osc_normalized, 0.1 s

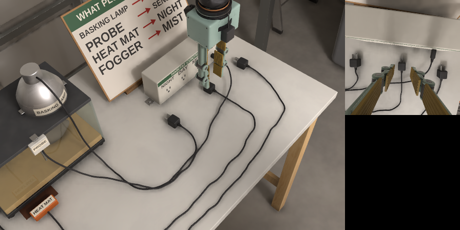R 824 -176 75, 0 0 -100, -1 -100 0, 50. Camera 299 456 943, 46 -41 -79, -71 -70 -6

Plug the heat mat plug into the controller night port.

[-0.007, 0.003, -0.085, -0.009, -0.005, 0.070, 0.54]
